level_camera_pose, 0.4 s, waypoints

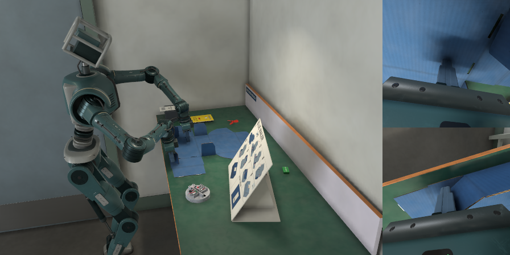R -148 910 1590, 10 98 14, -14 -13 98, 0. L -70 928 1842, 11 99 2, -14 -1 99, 0. Base. Camera 944, -2 42 91, 100 6 0
R463728648510598514486487598000 L483732710511599502486499599000 B500500500

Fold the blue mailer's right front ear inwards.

R471726661495598519486481597000 L483734711511599502486499599000
